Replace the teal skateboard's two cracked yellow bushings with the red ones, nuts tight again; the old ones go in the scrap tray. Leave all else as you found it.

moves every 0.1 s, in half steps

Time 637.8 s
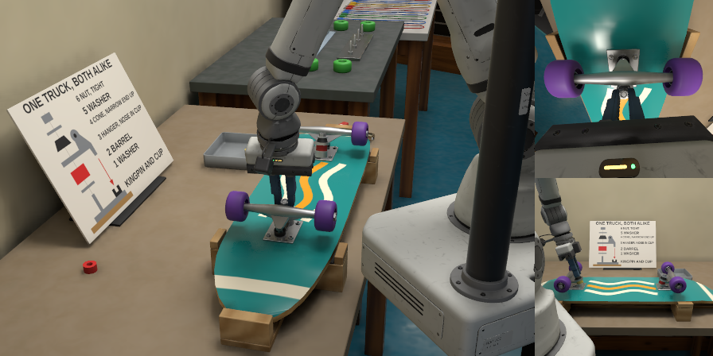C525 R507637514508597525402502521013e550500492

R499502501495408477500
R499502501496440484500
R499502501497476494510
R499502501499496499505
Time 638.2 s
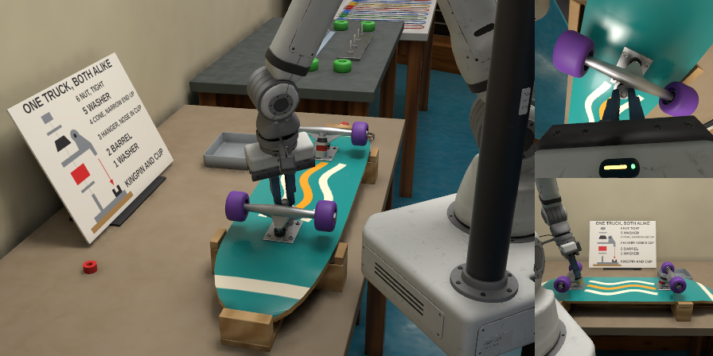C525 R507637514507597524403513478013e550500492

hold
R501502501
R501500501501504501500
R503490503503532509500
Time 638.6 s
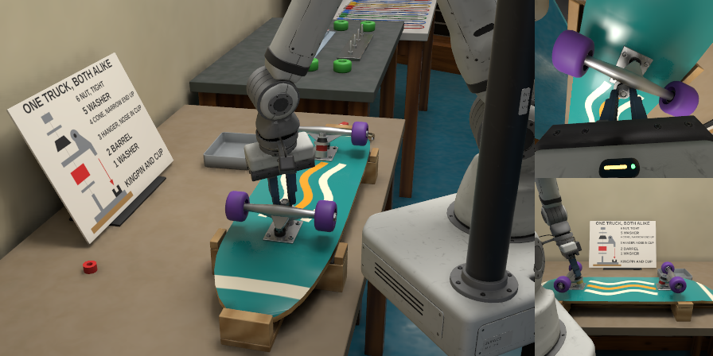C525 R507637514508597525403513480018e550500492

R501482504505562517500
R503482503505586523500
R504492499507598524500
R506500497507604527500
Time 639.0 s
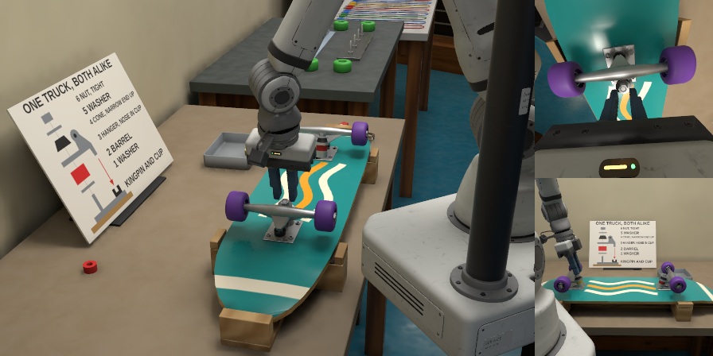C525 R507634514507597525405499532018e553499492

R506502497507596524500
R504508499504562516500
R500516500501526507482
hold
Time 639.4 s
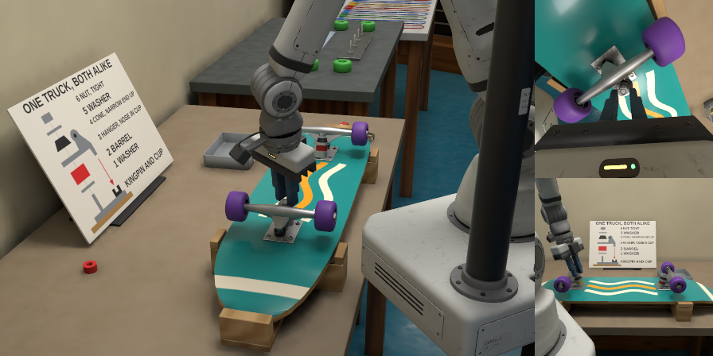C525 R508637514507597525430487571018e552499492

R500506500500500500500
hold
hold
hold
R500500500500492497500
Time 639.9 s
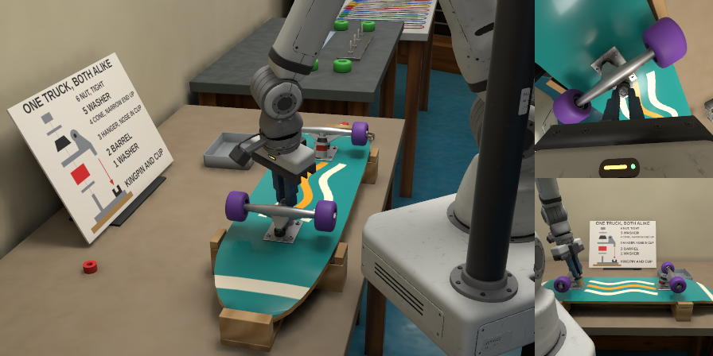C525 R508637514507597525430487571013e551500492

R499498501497458489500
R497498503495418480500
R494500503493396473500
R494500503493390473500
